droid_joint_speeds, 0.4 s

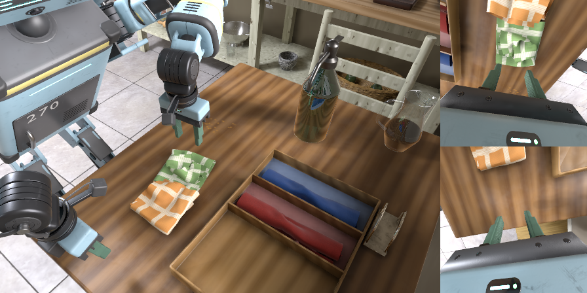R joints 138 51 -101 107 107 -75 -37, 509 -205 860, 0 26 -97, 100 2 0, 45. L joints 156 29 -118 111 -67 74 169, 465 128 875, -1 5 -100, -99 -13 0, 51. Torso joints 287. Base. Camera 897 -307 1446, -43 56 -71, 80 60 0

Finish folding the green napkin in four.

[0.00, 0.00, 0.00, 0.00, 0.00, 0.00, 0.00, 0.59, -0.04, 0.19, -0.01, 0.11, -0.09, -0.15, -0.03, 0.62, 0.000, 0.000, 0.000, 0.000]
